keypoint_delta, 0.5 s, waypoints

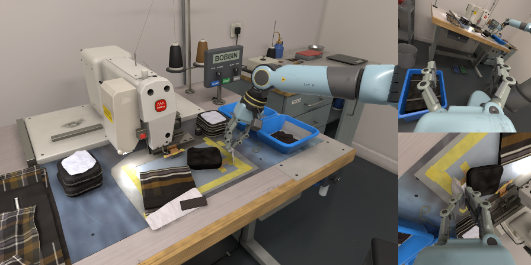R 97 444 705, -36 93 4, -93 -36 -7, 3. L -95 452 -357, -21 7 98, 89 -40 22, 104. Camera 510, 0 50 87, 100 -1 0

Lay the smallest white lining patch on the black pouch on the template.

R457510496497499499505502499 L500500500
